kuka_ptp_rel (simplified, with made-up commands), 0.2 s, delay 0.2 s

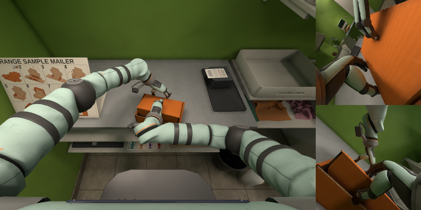R joints 42 13 -75 99 29 -131 142, 419 1 981, 40 -11 -91, 88 -25 41, 48, tips 13 8 104, 18 68 105, 4 69 105. L joints 69 13 -79 36 139 -62 -74, 536 -13 942, 15 -4 -99, 23 97 -1, 56, tips 12 -5 105, 18 -74 105, 4 -74 105. Torso joints 405. Base. Head 0 54. Camera 71 1 1526, 57 0 -82, 0 -100 0

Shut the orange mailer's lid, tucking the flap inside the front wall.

R: PTP_REL {A1 -0.04, A2 -0.09, A3 0.03, A4 -0.01, A5 -0.02, A6 -0.08, A7 -0.01}
R: GRIP(35.2)
R: SET_thumb({thumb_x -0.1, thumb_y -1.2, thumb_z 0.1})
L: PTP_REL {A1 -0.01, A2 0.03, A3 0.00, A4 0.05, A5 -0.01, A6 0.02, A7 0.01}
L: GRIP(55.9)
